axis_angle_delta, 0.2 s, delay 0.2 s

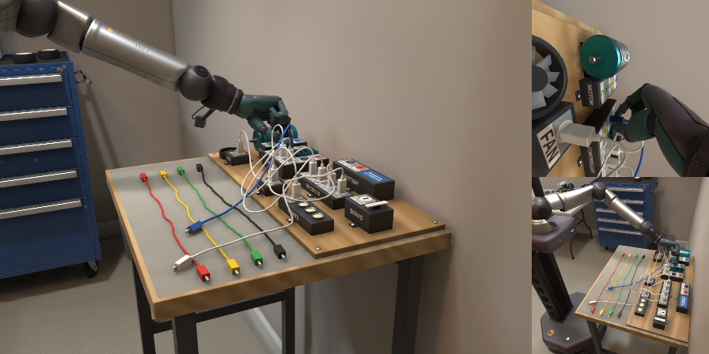R 724 139 880, 38 -66 -65, 90 43 10, 0, tips 10 40 123, 18 60 126, 7 45 63, -11 43 56, -22 42 51. Base. Camera 265 -842 1190, 36 87 -34, 92 -39 -2

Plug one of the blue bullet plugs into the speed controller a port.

position: 0.1 0.0 0.0; rotation: -0.43 0.90 0.06 9.0; gripper: 0.1; thumb: -0.1 -0.3 0.0; index: -0.1 0.4 0.0; middle: 0.0 0.0 0.1; ring: 0.0 0.0 0.0; little: 0.1 0.0 0.0
base: 0.0 0.0 0.0
